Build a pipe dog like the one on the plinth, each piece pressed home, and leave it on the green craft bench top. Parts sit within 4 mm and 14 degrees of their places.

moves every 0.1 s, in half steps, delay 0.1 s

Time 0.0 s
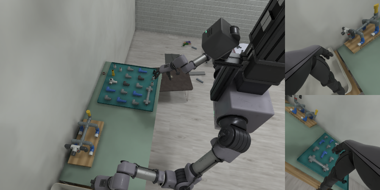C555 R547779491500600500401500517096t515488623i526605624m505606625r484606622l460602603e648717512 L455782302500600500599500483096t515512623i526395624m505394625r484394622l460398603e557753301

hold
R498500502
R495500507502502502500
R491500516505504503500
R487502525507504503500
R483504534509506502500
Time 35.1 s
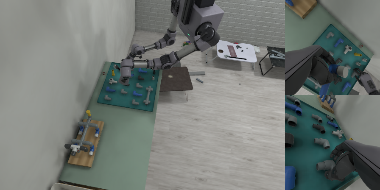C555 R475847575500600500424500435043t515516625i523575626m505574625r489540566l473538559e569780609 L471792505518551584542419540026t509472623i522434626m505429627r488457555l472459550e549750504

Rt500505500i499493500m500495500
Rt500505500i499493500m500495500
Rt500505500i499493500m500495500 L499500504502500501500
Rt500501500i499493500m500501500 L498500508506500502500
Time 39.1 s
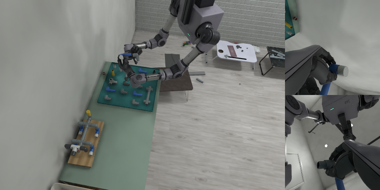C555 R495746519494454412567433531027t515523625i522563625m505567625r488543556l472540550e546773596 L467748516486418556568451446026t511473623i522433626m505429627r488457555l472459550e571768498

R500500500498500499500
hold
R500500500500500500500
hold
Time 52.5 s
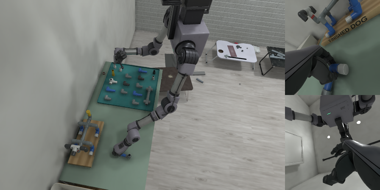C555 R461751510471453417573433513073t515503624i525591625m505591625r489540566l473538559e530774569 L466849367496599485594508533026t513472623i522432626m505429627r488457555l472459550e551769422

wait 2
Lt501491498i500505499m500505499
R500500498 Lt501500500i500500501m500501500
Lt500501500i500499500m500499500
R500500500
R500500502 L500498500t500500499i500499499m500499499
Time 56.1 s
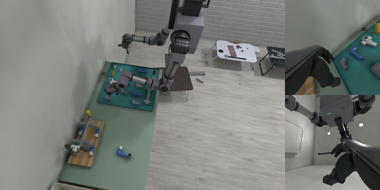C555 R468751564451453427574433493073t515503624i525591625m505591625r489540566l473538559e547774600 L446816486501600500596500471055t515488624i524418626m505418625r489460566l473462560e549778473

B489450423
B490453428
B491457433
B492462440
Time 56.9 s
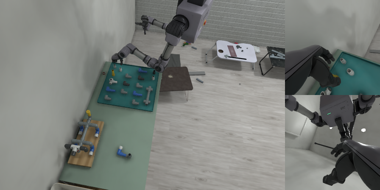C555 R501751634427453449566433467073t515503624i525591625m505591625r489540566l473538559e589774640 L452817570501600500579499438055t515488624i524418626m505418625r489460566l473462560e544778522

hold
hold
hold
hold
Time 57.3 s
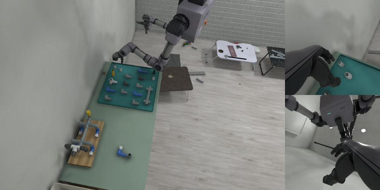C555 R502751636427453451566433466073t515503624i525591625m505591625r489540566l473538559e593774642 L452816572500600500578500437055t515488624i524418626m505418625r489460566l473462560e544778525

hold
hold
L498512501
L499528503
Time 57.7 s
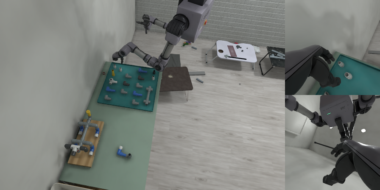C555 R502751636427453451566433466073t515503624i525591625m505591625r489540566l473538559e593774642 L452817572500600500578500437055t515488624i524418626m505418625r489460566l473462560e544778525

L502542506500502500500
L502548506
L502544506
L502532503
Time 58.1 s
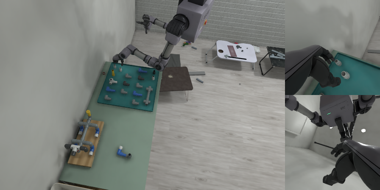C555 R502751636427453451566433466073t515503624i525591625m505591625r489540566l473538559e593774642 L453827573501600500577499436055t515488624i524418626m505418625r489460566l473462560e545779527

L501518502
hold
hold
hold
hold
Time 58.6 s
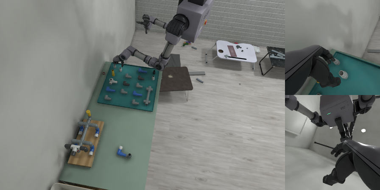C555 R502751636427453451566433466073t515503624i525591625m505591625r489540566l473538559e593774642 L453829574501600500577500436055t515488624i524418626m505418625r489460566l473462560e545779528

L502508499501502502500t500498500i500502500m500502500
L502516499t500495500i500505500m500505500
L503530498m500505500
L504540499t500495500i500505500m500505500
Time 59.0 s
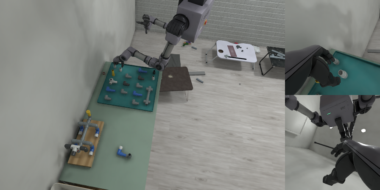C555 R502751636427453451566433466073t515503624i525591625m505591625r489540566l473538559e593774642 L453832573500600500577500436048t515485624i523422626m505422625r489460566l473462560e546779527

L504546499t500496500i499506500m500505500
L504544499498500501500t500496500i499506500m500505500
L503534501t500496500i499506500m500505500
L501522502t500496500i499506500m500505500
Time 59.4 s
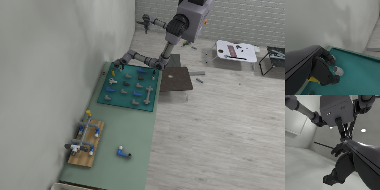C555 R502751636427453451566433466073t515503624i525591625m505591625r489540566l473538559e593774642 L454841573500600500577500436038t515481624i523428626m505427625r489460566l473462560e546779528

L500510500t500496500i499506500m500505500
Lt500496500i499506500m500505500
Lt500496500i499507500m500505500
L500500500t500496500i499507500m500505500
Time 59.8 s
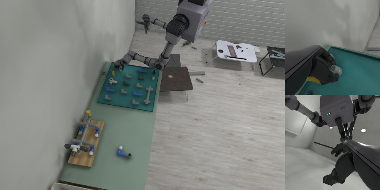C555 R502751636427453451566433466073t515503624i525591625m505591625r489540566l473538559e593774642 L454843573499600500577500436026t515476624i522436626m505434626r489460566l473462560e546779529

Lt500496500i499507500m500505500
Lt500495500i499507500m500506500
Lt500495500i499507499m500506500
Lt499500500i500502499m500506500
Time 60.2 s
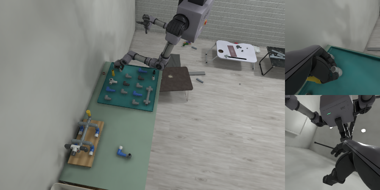C555 R502751636427453451566433466073t515503624i525591625m505591625r489540566l473538559e593774642 L454843573499600500577500436017t515473625i521442627m505440626r489460566l473462560e546779529

L500494500m500506500
L500484500m500506500
L498466501t501493499i500504499m500502499
L498446501t502484496i499507498m500504497r500499498l500500498
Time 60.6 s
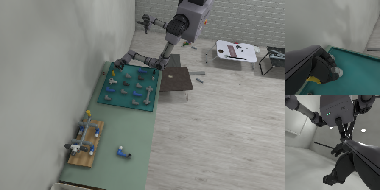C555 R502751636427453451566433466073t515503624i525591625m505591625r489540566l473538559e593774642 L454840573499600500577500436016t514475625i521443625m505445627r489460566l473462560e546779529

L499434498t502479494i499509497m500506495r500500497
L501434497t502482495l500500497
L500450500t502481495i499511496m500508496r500500497
L500468500t502480494i499512496m500509496r500500497l500500498
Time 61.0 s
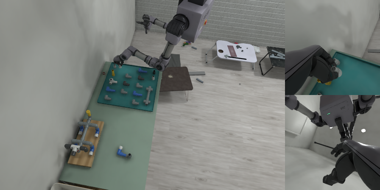C555 R502751636427453451566433466073t515503624i525591625m505591625r489540566l473538559e593774642 L454826573499600500577501436013t515472624i521443626m505444625r489460562l473462557e547779527

L500486500t502479494l500500498
Lt502479493i499512495r500500497l500500498
Lt502478493i499513495m500510495l500500498
L500500500r500499497l500499498
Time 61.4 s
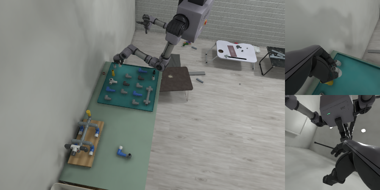C555 R502751636427453451566433466073t515503624i525591625m505591625r489540566l473538559e593774642 L454824573499600500577500436012t515471624i521444626m505444625r489460559l473462554e546779527

Ll500499498 B500501501
B499505508
Lr500499499l500499498 B498514520
B497524535
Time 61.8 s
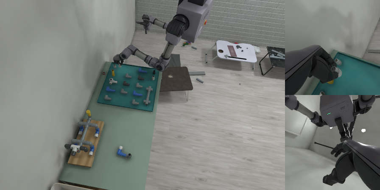C555 R501751634428453449566433467073t515503624i525591625m505591625r489540566l473538559e592774641 L453824570499600500578500437012t514471625i521444626m505444625r488459557l473461553e546779525

L497498492500500500500 B495533548
Lr500499499l500499499 B493540560
B492545568
B491548573
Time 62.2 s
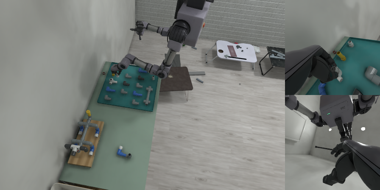C555 R487751604436453439571433478073t515503624i525591625m505591625r489540566l473538559e578774628 L450824534499600500586500450012t514471625i521444626m505444625r488458556l472460551e548779507

B491548573
B492547571
B492544567
B493539559
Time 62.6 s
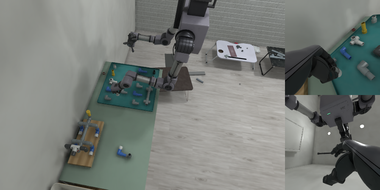C555 R475751553453453426574433496073t515503624i525591625m505591625r489540566l473538559e556774595 L456824476499600500596501472012t514471625i521444626m505444625r488457556l472460551e560779471

B495532549
L501502504 B497524536
B498514522
hold
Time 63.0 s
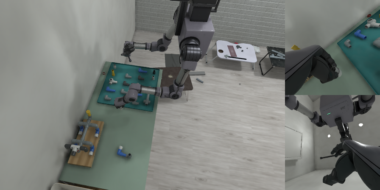C555 R474751530461453421574433504073t515503624i525591625m505591625r489540566l473538559e550774582 L464824451499600500598500482012t514471625i521444626m505444625r488457556l472460551e567779458

hold
hold
hold
hold
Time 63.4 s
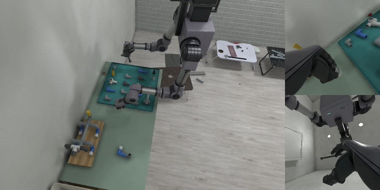C555 R474751530462453420574433504073t515503624i525591625m505591625r489540566l473538559e550774580 L464824451500600500599500483012t514471625i521444626m505444625r488457556l472460551e568779457

hold
hold
R500504498504496496500t500503500i500498500m500497500 L498500506504500500500
R498508496505492490500t500506500i500495500m500495500 L497500516508500501500
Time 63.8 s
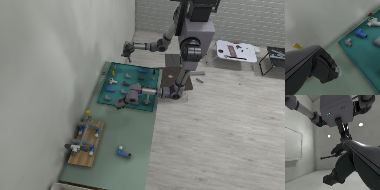C555 R474751530462454420573432504072t515503624i524591625m505590625r489540566l473538559e550774580 L464824451500600501599500483012t514471625i521444626m505444625r488457556l472460551e568779457

R496514494511486479500m500495500 L496500530516500501500
R496520494516482469500t500505500i500495500m500495500 L495500542522500501500i499514495m500509496
R493526492521476461500t500504500i500495500m500495500 L492498555528500502500
R491530493521474455500t500506500i500497500m500497500 L490494563534500504500
